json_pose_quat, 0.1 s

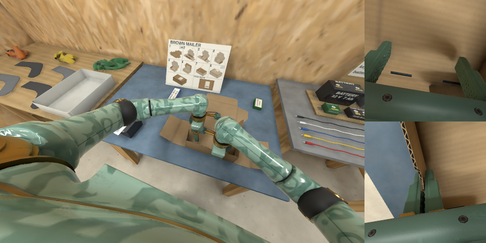R 395 -31 44, 1 1 -100, 100 4 1, 3. L 488 71 30, 0 -13 -99, -100 -3 1, 89. Base. Camera 129 27 599, 55 22 -80, 37 -93 0
{"right": {"position": [0.395, -0.031, 0.044], "rotation": [0.002, 0.694, 0.720, 0.005], "gripper": 0.003}, "left": {"position": [0.488, 0.071, 0.030], "rotation": [0.050, 0.717, -0.694, 0.046], "gripper": 0.089}, "base": [0.000, 0.000, 0.000]}

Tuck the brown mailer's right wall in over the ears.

{"right": {"position": [0.394, -0.031, 0.040], "rotation": [-0.004, 0.696, 0.718, 0.004], "gripper": 0.000}, "left": {"position": [0.509, 0.080, 0.075], "rotation": [0.030, 0.721, -0.691, 0.028]}}
